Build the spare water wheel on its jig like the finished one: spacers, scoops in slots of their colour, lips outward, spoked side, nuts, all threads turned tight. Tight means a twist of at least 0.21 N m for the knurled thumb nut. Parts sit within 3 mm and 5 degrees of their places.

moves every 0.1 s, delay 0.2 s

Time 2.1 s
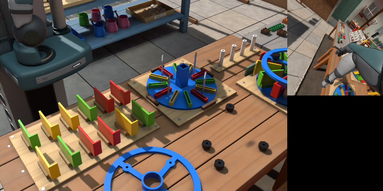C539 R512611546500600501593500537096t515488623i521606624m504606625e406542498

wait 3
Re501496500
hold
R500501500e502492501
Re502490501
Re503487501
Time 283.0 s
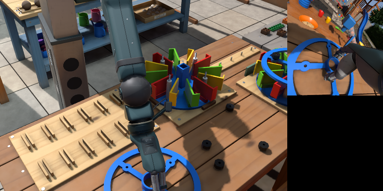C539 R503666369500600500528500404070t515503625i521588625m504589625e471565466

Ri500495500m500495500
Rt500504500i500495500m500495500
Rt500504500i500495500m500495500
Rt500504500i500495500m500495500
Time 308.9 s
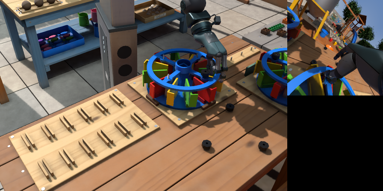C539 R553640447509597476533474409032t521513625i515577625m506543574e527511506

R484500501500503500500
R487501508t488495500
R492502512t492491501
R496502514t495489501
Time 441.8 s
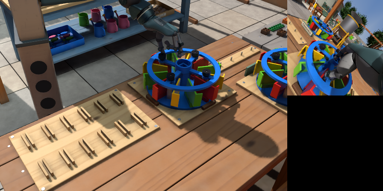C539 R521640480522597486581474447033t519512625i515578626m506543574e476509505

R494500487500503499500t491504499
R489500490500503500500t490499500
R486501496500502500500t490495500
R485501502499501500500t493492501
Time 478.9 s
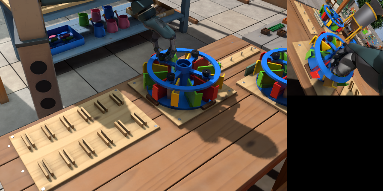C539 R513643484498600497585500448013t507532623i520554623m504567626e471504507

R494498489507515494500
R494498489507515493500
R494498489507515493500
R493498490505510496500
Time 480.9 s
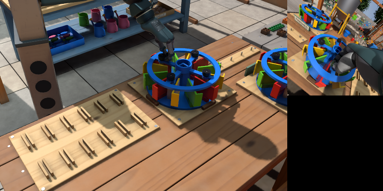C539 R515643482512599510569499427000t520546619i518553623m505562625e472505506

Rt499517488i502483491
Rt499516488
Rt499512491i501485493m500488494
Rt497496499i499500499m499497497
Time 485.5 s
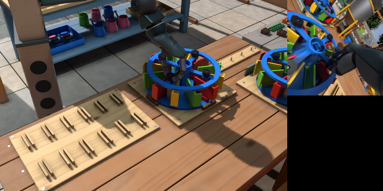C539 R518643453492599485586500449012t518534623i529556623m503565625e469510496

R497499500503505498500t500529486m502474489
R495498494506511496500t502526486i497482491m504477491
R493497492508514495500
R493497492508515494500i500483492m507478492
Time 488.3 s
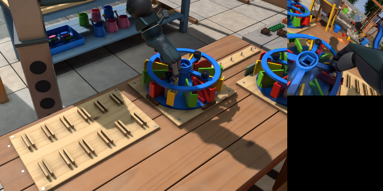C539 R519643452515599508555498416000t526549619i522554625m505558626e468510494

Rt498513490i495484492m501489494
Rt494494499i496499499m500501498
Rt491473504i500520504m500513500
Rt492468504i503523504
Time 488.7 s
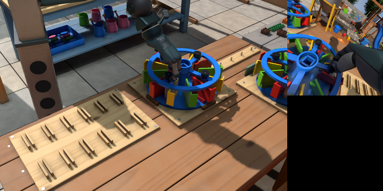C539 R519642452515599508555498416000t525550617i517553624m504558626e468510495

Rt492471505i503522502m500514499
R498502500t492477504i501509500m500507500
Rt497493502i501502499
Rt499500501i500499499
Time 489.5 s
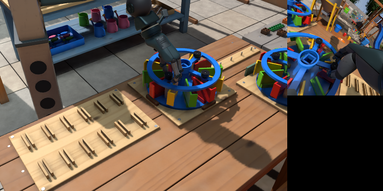C539 R518643453511599508557500418042t515517623i521575626m504574626e468510495

R501500501492484508500t500501500i500499499
R502500501492485507500
R501499501495489505500t500501501i501499499
hold
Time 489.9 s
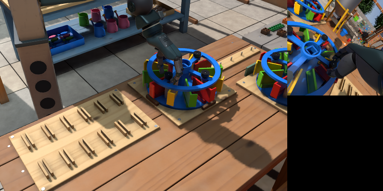C539 R516643453498600498574500433040t516519624i521574626m504573626e468509495

hold
hold
hold
hold
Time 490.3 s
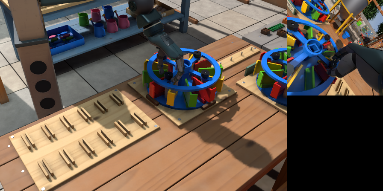C539 R516642453495600495578500438038t516520625i521573625m504573626e468509496

hold
hold
hold
hold
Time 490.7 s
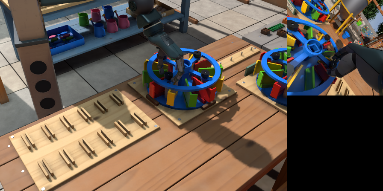C539 R517642453495600495578500438038t516520625i522573625m504573626e468509496

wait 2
R500501500
Rt499506500i500495500m500494500
hold
R501500500499500499500t500506500m500494500
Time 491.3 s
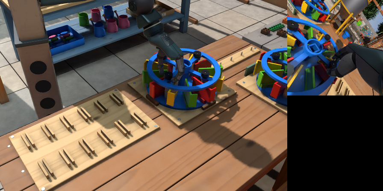C539 R516643453495600495578501438038t516520625i522573625m504573626e468509496

Rt500506500i500495500m500494500
R500500501500500500500t500505500m500494500
Rt500500499i500495500m500494499
Ri500495500m500499499
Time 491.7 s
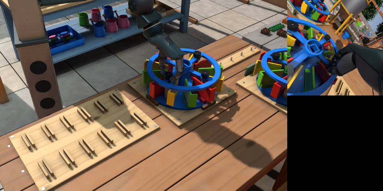C539 R517643453496600494578500438023t515527625i521566625m504564626e468510496

R500500500t501508498i499496499m500497499
Rt502524493i499488496m501492497
Rt504536486i499481492m501488495
Rt503529490i499484494m501489496
R500500499502504498500i499484494
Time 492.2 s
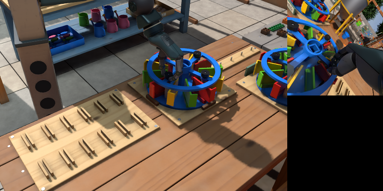C539 R517643453496600494578500438020t515529624i521564625m504563626e468510496

R499499498504507497500
R498500498504509496500t504528489
R498500497504510495500t505531487i499481493m500488495
R497500497505510495500t506535485i498479492m500487494
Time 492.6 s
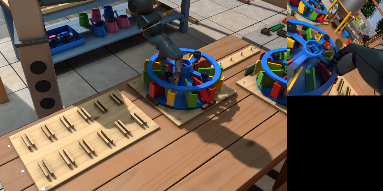C539 R517643453498600497575500434018t514530624i522564625m505563626e468509495

R497500497504509496500t508538482i498477490m500485493
R497500497503506497500
hold
Rt510538482
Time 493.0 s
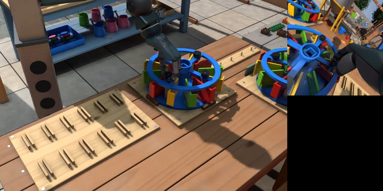C539 R517643453505600504565500424018t512530624i522563625m504563625e468510495

hold
R500500500500500500500
hold
R499500499
hold
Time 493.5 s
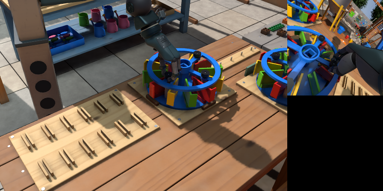C539 R516643453505600504565500424017t512530624i523563625m504563625e468510495

R500500500500500500500t512538482
hold
hold
hold
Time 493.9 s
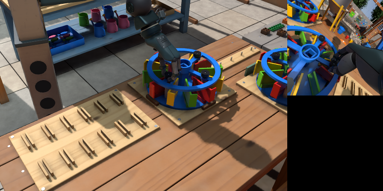C539 R517643453505600504565500424017t512530624i523563625m504563625e468510495

Rt512536483i497478490
Rt506519494i498489496m500493497
Rt499500500i501500500m500500501
Rt499498500i501502500m500502500
Rt500496500i501504500m500504500
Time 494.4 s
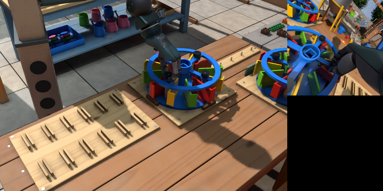C539 R517643453505600504565500424019t513530624i521563625m503564626e468510495

Rt502490500i500511500m500510499
Rt503490500i500511500m501510499
Rt503494500i499505500m501506500
Rt502499500m500501500
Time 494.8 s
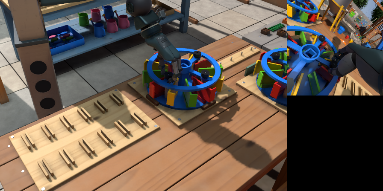C539 R517643453505600504565500424033t512523624i522571625m503570625e468510495

R500500500499497502500m500499500
R501500500496492504500
R502499501494488506500
R501499502493486506500t500501500m500499500
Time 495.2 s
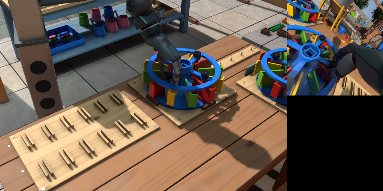C539 R516643453503600503567500426039t515519624i521573625m504574625e468510495

R501500501494489505500t500505500i500496500m500495500
hold
Rt500505500i500496500m500495500
Rt500504500i500496500m500495500
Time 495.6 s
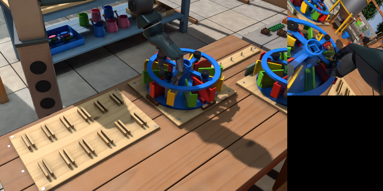C539 R517643453496600494578500438034t515522624i521571625m504571625e468509496

Rt500504500i500496500m500495500
Rt500504500i500496500m500495500
Rt500505500i500496500m500495500
Rt500499500i500496500m500495500
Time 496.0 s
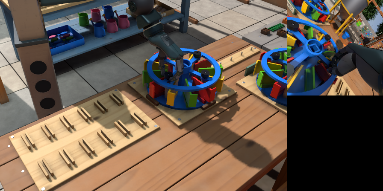C539 R517643453496600494578500438024t515527625i521567625m504565625e468510496

Rt500502500i500499500m500499500
Rt502517495i499491497m500495498
Rt504533487i499482493m500491495
Rt505540482i499476490m501487494
R500499500501502499500t505538482m501487494
R499499499503506497500i498476490m501486494
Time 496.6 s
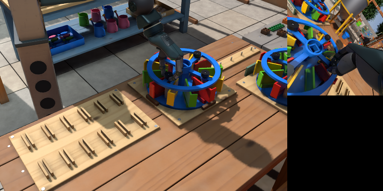C539 R517643453496600494578500438018t515530624i521564625m504562625e468510496

R499499498505509496500
R498499498505510496500
R497499497505510496500
R496499496504510495500
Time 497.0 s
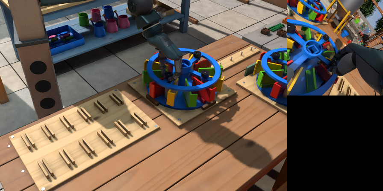C539 R517643453499600498574500432018t513530624i520564625m504563625e468510495

R496499496503508496500t510538482
hold
hold
R499500500500500500500
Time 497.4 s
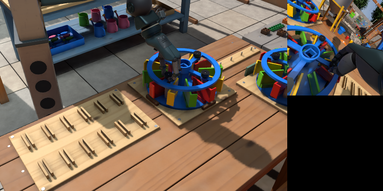C539 R517643453505600504565500424018t511530624i519563625m504563625e468510495

hold
R499500499
hold
Rt509531487i501480492m500488495
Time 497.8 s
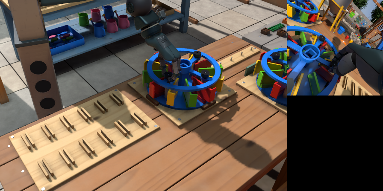C539 R517643453505600504565500424018t511530624i519563625m504563625e468510495

R499500499t504513497i501492498m500495499
Rt500499500i500501500m500501500
Rt500497500i499503500m501503500
Rt500496500i499505500m500505500
Rt502490500i500511500m500511500
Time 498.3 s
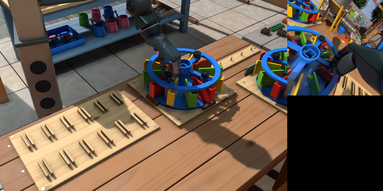C539 R517643453505600504565500424023t511527624i519565625m504564626e468510495

Rt503491500i502511500m500509500
Rt503495500i502505500m500505500
Rt502500500i502500500
hold
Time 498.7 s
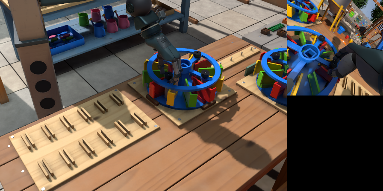C539 R517643453505600504564500424040t513519624i520575625m504574625e468510495

Rt501501500
R500499500498495502500i500499500
R500499501495490505500
R501500501494487507500
R501500501493487507500t500505500i500496500m500495500
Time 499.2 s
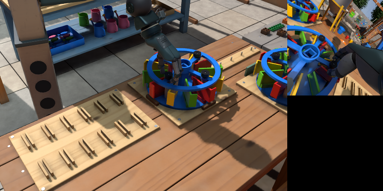C539 R517643453503600502568499427039t515520624i521574625m504574626e468509495

R501500500495491504500
Ri500496500m500494500
Rt500504500i500496500m500494500
Rt500504500i500496500m500494500
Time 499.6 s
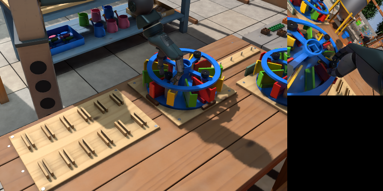C539 R517643453496600494578500438032t515523624i521571625m504570626e468509495

Rt500504500i500496500m500494500
Rt500504500i500496500m500494500
Rt500499500i500496500m500494500
Rt501505499m500497499
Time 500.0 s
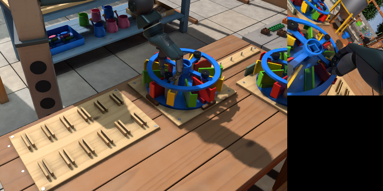C539 R517643453496600494578500438022t515527624i521566625m504563626e468510496

Rt502521493i500489496m501494496
R499500501t504535486i499481492m501490494
Rt505539482i499477490m501487493
Rt505537483i499476490m500486494
R500499500502503499500t505535485i499477491
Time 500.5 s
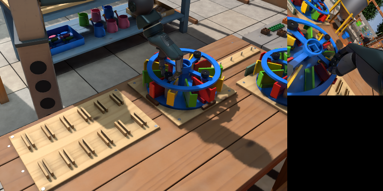C539 R516643453496600494578500438018t515530624i521564625m504561625e468510495

R499499499504507497500t505535484
R499499499505509496500t505537483i497476490
R498500498505510495500t505533485i498479491m501488495
R497500497504510495500t507537483i497477490m502487494
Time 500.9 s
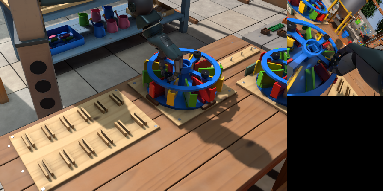C539 R516643453497600497575500434017t514530624i522563625m503561625e468510495

R497499497504509495500t506532487i496480492m501489495
R497499498503506497500t507530488i498481493
R497500498t508534485i501479491m501488494
Rt509537483i500476490m501486494
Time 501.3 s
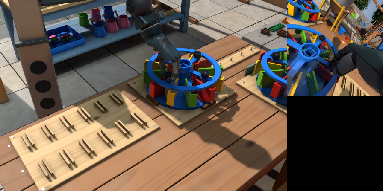C539 R516643453504600503565499424017t512530624i519563625m504561625e467510495

hold
hold
R498500498501502499500
R498500498501504498500i496475489m501491496
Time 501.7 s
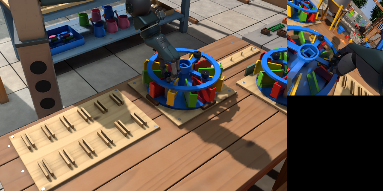C539 R516643452505600504564500423016t513530624i524563625m503560625e467510494

R498499497502505498500
R498499497502504498500
R500499499501503498500t507535483i488475488m501497499
R500499500501503498500t508534483i486473487m501500500
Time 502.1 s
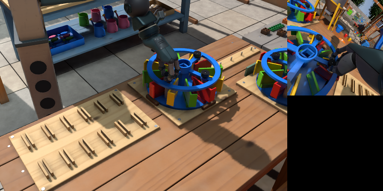C539 R515643452508600506560500420010t515532624i532561625m504553622e467510494

R500499499
Ri496471487
R499499498t510533483i495470486
hold
